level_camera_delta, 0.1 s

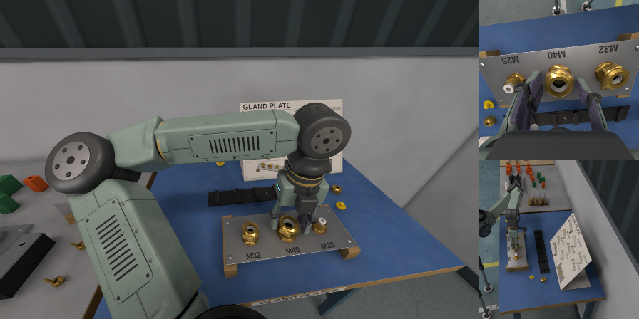R 121 352 227, 0 100 0, -100 0 -1, 59. Base. Camera 1323, 0 58 81, 100 0 0

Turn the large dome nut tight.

R500500500500443500500 B500500500
